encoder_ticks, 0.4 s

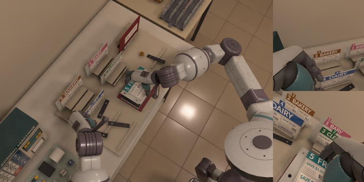R joints 112 41 -66 121 52 -93 65, 716 -56 76, 2 1 -100, 99 12 3, 105, tips 21 -5 154, 30 121 155, 6 121 155. L joints 118 66 -58 112 82 -76 65, 739 261 208, -1 -46 -89, -98 -15 9, 16, tips 21 -40 153, 30 -76 154, 6 -76 154. Torso joints 281. Base. Camera 413 494 1386, 20 -37 -91, -76 -64 9
3326,2509,1295,3425,2645,995,2784,105,21,-5,154,30,121,155,6,121,155,3392,2796,1383,3327,2985,1184,2786,16,21,-40,153,30,-76,154,6,-76,154,281,0,0,2048

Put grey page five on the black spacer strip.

3320,2513,1294,3432,2640,996,2788,91,22,7,155,30,111,156,6,121,155,3391,2795,1384,3325,2988,1185,2779,16,21,-39,153,30,-76,154,6,-76,154,281,0,0,2048
